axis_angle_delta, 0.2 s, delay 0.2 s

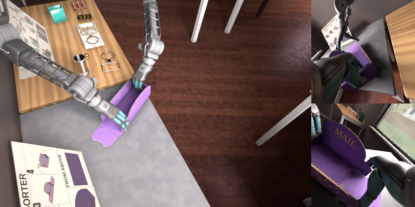R 455 -77 807, 3 3 -100, 82 58 5, 96, tips 16 -27 114, 21 119 115, 4 120 116, -13 121 113. L 325 131 802, 1 0 -100, -43 90 -1, 4, tips 16 -41 122, 20 -59 125, 4 -59 123, -13 -58 120. Base. Camera 924 -209 1607, -46 36 -81, 53 84 7

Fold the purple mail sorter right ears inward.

right position: 0.0 0.0 0.0; thumb: -0.1 -0.1 -0.1; index: 0.0 0.2 -0.1; middle: 0.0 -1.1 0.8; ring: 0.0 -1.5 0.8
left position: -0.1 0.0 -0.4; rotation: 0.87 0.49 -0.03 0.3; gripper: 0.0; thumb: 0.2 -2.7 -1.4; index: -0.1 1.7 -0.7; middle: 0.0 0.6 -0.2; ring: 0.0 0.3 -0.1
